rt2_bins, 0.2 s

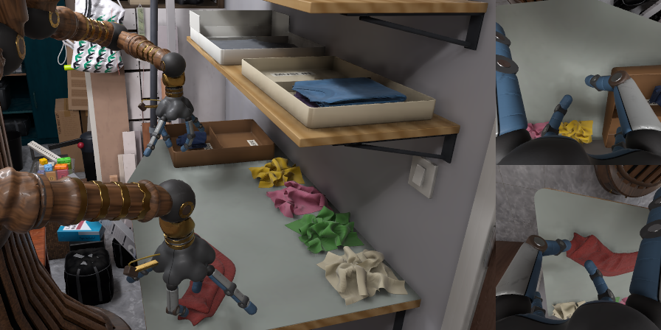R 450 -447 855, 10 18 -98, 51 84 20, 45, tips 0 -33 179, 146 0 158, 0 32 179, -146 0 158. L 478 260 945, 0 -1 -100, -71 71 0, 44, tips 0 31 179, 145 0 159, 0 -32 179, -146 0 157. Camera 379 -1275 1552, 21 89 -41, 98 -22 3

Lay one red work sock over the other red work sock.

0 128 127 127 151 114 128 195 128 128 128 128 128 128 128 128 128 128 128 128 128 128 128 128 128 128 198 128 128 128 128 128 128 128 128 128 128 128 128
